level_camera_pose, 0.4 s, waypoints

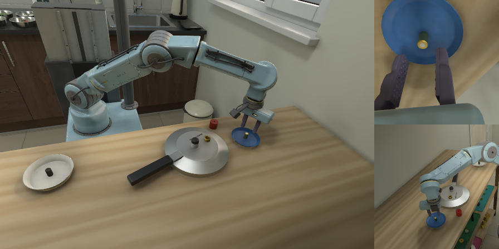R 262 450 586, 0 100 0, -78 0 62, 36. Camera 509, 6 63 78, 99 -10 0
R566612396500600500422500562036

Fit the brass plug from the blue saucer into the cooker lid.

R568620394500600500422500562026
